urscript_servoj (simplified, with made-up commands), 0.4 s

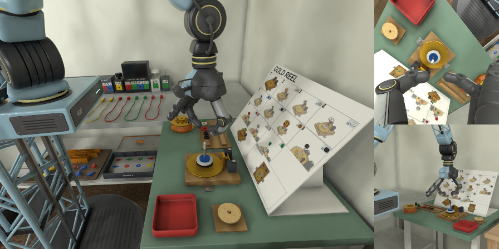R joints 46 24 32 126 -22 35 -122, 544 -161 138, 1 -1 -100, -56 83 -1, 29, tips 0 -28 158, 30 122 160, 0 25 160, -30 125 157. Torso joints 486. Camera 444 -643 420, 9 88 -47, 99 -12 -4
servoj([0.8001, 0.4189, 0.5595, 2.1952, -0.3900, 0.6112, -2.1286])
rq_move(206)
set_thumb([0.000, -0.028, 0.158])
set_index([0.030, 0.122, 0.160])
set_middle([0.000, 0.025, 0.160])
set_ring([-0.030, 0.125, 0.157])
set_torso([0.486])

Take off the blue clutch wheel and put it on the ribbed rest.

servoj([0.7145, 0.5132, 0.4241, 2.2054, -0.4511, 0.4976, -1.9255])
set_thumb([0.000, -0.027, 0.158])
set_index([0.030, 0.126, 0.156])
set_ring([-0.030, 0.124, 0.158])
